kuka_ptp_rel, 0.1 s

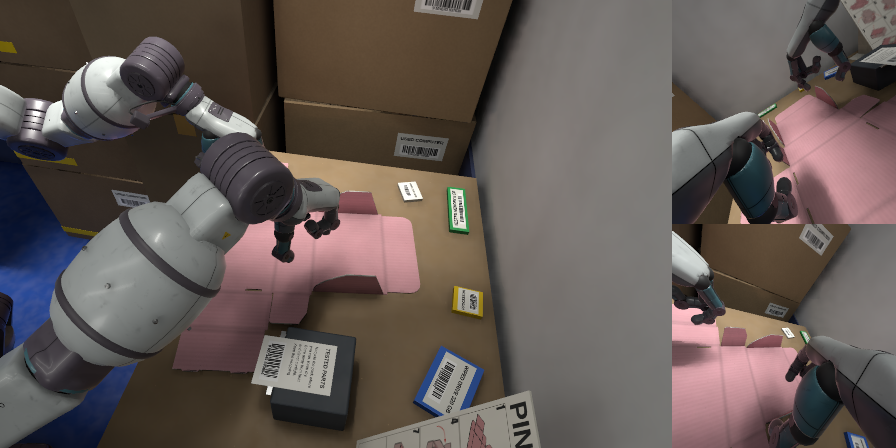R joints 76 19 -29 87 41 -82 -5, 870 -86 865, -1 -1 -100, 82 57 -1, 43, tips 20 15 149, 21 102 150, 9 54 93. L joints 57 21 -21 111 22 -84 15, 766 122 838, 11 -4 -99, -96 26 -12, 16, tips 24 -33 133, 26 -83 136, 9 -54 93. Torso joints 399. Base. Camera 808 -544 1415, 16 66 -74, 98 -18 5

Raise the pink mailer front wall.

R: PTP_REL {A1 -0.41, A2 -0.52, A3 -0.61, A4 0.89, A5 0.42, A6 -0.42, A7 -0.20}
R: GRIP(47.9)
R: SET_thumb({thumb_x 1.0, thumb_y 0.5, thumb_z -0.9})
L: PTP_REL {A1 -3.03, A2 -0.02, A3 -0.34, A4 4.23, A5 -4.42, A6 -2.06, A7 3.73}
L: GRIP(15.8)
